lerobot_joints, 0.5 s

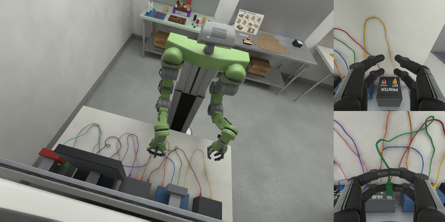R joints -8 -5 76 54 107 162 25, 535 -138 158, 12 0 -99, 0 100 0, 0, tips 18 -6 129, 18 4 131, -18 11 128, -18 -13 129. L joints 8 -40 90 76 123 147 24, 452 240 151, 24 0 -97, 0 100 0, 22, tips 19 19 147, 18 -19 146, -18 -19 146, -18 19 147. Torso joints 718. Base. Camera 893 -119 1124, -59 -2 -81, -23 96 14
{"right_j1.pos": -8.1, "right_j2.pos": -5.2, "right_j3.pos": 75.8, "right_j4.pos": 53.9, "right_j5.pos": 106.5, "right_j6.pos": 161.8, "right_j7.pos": 25.2, "right_grip.pos": 0, "right_thumb_x.pos": 18.0, "right_thumb_y.pos": -6.2, "right_thumb_z.pos": 129.3, "right_index_x.pos": 18.4, "right_index_y.pos": 4.2, "right_index_z.pos": 131.4, "right_middle_x.pos": -18.4, "right_middle_y.pos": 11.5, "right_middle_z.pos": 128.5, "right_ring_x.pos": -18.4, "right_ring_y.pos": -12.7, "right_ring_z.pos": 129.4, "left_j1.pos": 8.0, "left_j2.pos": -39.7, "left_j3.pos": 89.5, "left_j4.pos": 76.5, "left_j5.pos": 122.7, "left_j6.pos": 147.1, "left_j7.pos": 23.8, "left_grip.pos": 17, "left_thumb_x.pos": 18.7, "left_thumb_y.pos": 18.9, "left_thumb_z.pos": 146.8, "left_index_x.pos": 18.4, "left_index_y.pos": -18.7, "left_index_z.pos": 146.4, "left_middle_x.pos": -18.4, "left_middle_y.pos": -18.9, "left_middle_z.pos": 146.4, "left_ring_x.pos": -18.4, "left_ring_y.pos": 18.6, "left_ring_z.pos": 146.9, "t1.pos": 718.5, "forward.pos": 0.0, "left.pos": 0.0, "turn_left.pos": 0.0}

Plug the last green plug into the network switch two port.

{"right_j1.pos": -8.1, "right_j2.pos": -5.2, "right_j3.pos": 75.8, "right_j4.pos": 53.9, "right_j5.pos": 106.5, "right_j6.pos": 161.8, "right_j7.pos": 25.3, "right_grip.pos": 0, "right_thumb_x.pos": 18.0, "right_thumb_y.pos": 14.6, "right_thumb_z.pos": 111.4, "right_index_x.pos": 18.4, "right_index_y.pos": -29.3, "right_index_z.pos": 96.8, "right_middle_x.pos": -18.4, "right_middle_y.pos": -20.0, "right_middle_z.pos": 101.8, "right_ring_x.pos": -18.4, "right_ring_y.pos": 20.0, "right_ring_z.pos": 101.6, "left_j1.pos": 8.0, "left_j2.pos": -39.7, "left_j3.pos": 89.5, "left_j4.pos": 76.5, "left_j5.pos": 122.8, "left_j6.pos": 147.1, "left_j7.pos": 23.8, "left_grip.pos": 17, "left_thumb_x.pos": 18.7, "left_thumb_y.pos": 19.1, "left_thumb_z.pos": 146.5, "left_index_x.pos": 18.4, "left_index_y.pos": -18.8, "left_index_z.pos": 146.1, "left_middle_x.pos": -18.4, "left_middle_y.pos": -19.3, "left_middle_z.pos": 146.8, "left_ring_x.pos": -18.4, "left_ring_y.pos": 18.5, "left_ring_z.pos": 146.9, "t1.pos": 718.5, "forward.pos": 0.0, "left.pos": 9.5, "turn_left.pos": 0.0}
